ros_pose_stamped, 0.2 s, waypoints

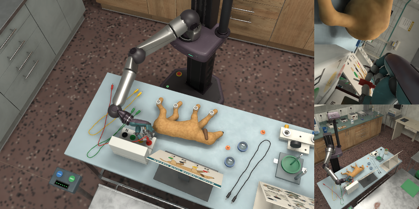R 690 216 109, 48 83 -28, -87 50 0, 2, tips 17 33 107, 19 55 108, 6 45 63, -10 43 56, -22 42 51. Camera 1026 688 1547, -32 -35 -88, -64 77 -7
pose: {position: {x: 0.6904, y: 0.2158, z: 0.1088}, orientation: {x: -0.401, y: 0.694, z: 0.300, w: 0.518}}
gripper: {position: 0.0019}
thumb: {thumb_x: 0.0174, thumb_y: 0.0334, thumb_z: 0.1069}
index: {index_x: 0.0186, index_y: 0.0552, index_z: 0.1078}
middle: {middle_x: 0.0062, middle_y: 0.0454, middle_z: 0.0625}
ring: {ring_x: -0.0102, ring_y: 0.0429, ring_z: 0.0555}
little: {little_x: -0.0218, little_y: 0.0420, little_z: 0.0509}

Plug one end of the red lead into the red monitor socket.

pose: {position: {x: 0.6895, y: 0.2149, z: 0.1012}, orientation: {x: -0.406, y: 0.705, z: 0.292, w: 0.502}}
gripper: {position: 0.0000}
thumb: {thumb_x: 0.0175, thumb_y: 0.0402, thumb_z: 0.1042}
index: {index_x: 0.0217, index_y: 0.0443, index_z: 0.0998}
middle: {middle_x: 0.0061, middle_y: 0.0455, middle_z: 0.0627}
ring: {ring_x: -0.0106, ring_y: 0.0436, ring_z: 0.0551}
little: {little_x: -0.0213, little_y: 0.0420, little_z: 0.0512}
